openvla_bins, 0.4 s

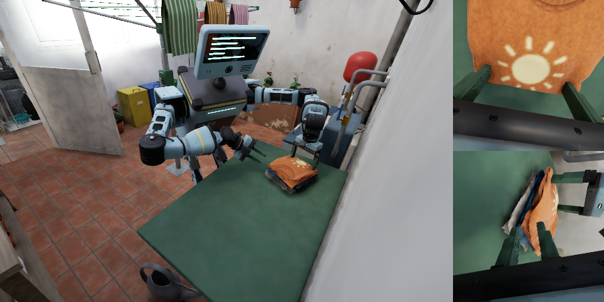R 165 31 960, 84 47 25, 54 -78 -32, 27. L 370 50 977, -4 84 54, -59 -46 67, 110. Base. Camera 1409, 3 -84 -55

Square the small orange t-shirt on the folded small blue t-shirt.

136 133 134 139 176 153 62 128 128 128 128 128 128 255 128 128 128
